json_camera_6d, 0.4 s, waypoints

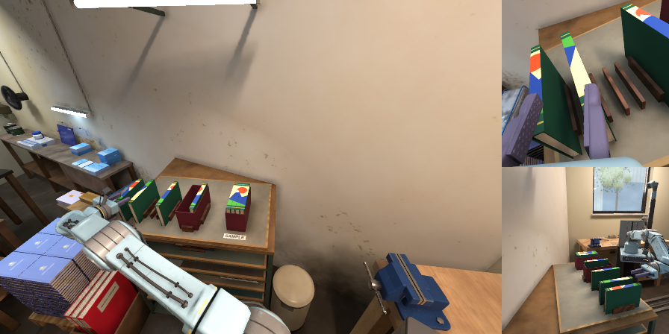R -547 142 845, 33 -31 89, 93 26 -25, 44. Camera 736, 0 -85 -52
{"arm": {"position": [-0.547, 0.142, 0.845], "rotation": [0.155, -0.913, -0.378, 0.931, 0.263, -0.254], "gripper": 0.044}}

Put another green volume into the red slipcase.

{"arm": {"position": [-0.588, 0.146, 0.856], "rotation": [0.005, -0.887, -0.462, 0.995, 0.048, -0.082], "gripper": 0.044}}
